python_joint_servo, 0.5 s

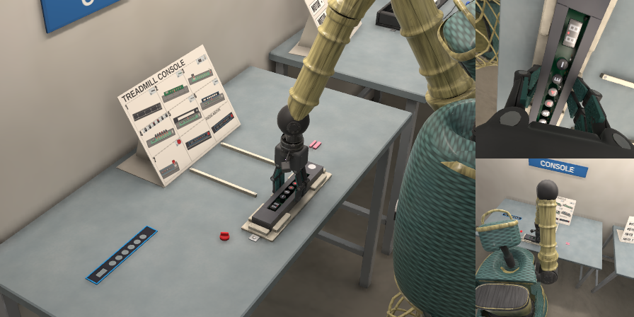R joints 155 -4 13 135 -5 -20 121, 508 -117 46, 0 0 -100, 98 -22 0, 59. Torso joints 566. Base. Camera 136 1309 1171, 29 -77 -57, -94 -35 0
arm.servo_j([2.700, -0.072, 0.226, 2.357, -0.090, -0.343, 2.109])
arm.gripper.move(0.059)
torso.move(0.566)
base.move(0.000, 0.000, 0.000)

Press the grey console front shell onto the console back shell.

arm.servo_j([2.709, -0.070, 0.226, 2.358, -0.087, -0.355, 2.103])
arm.gripper.move(0.049)
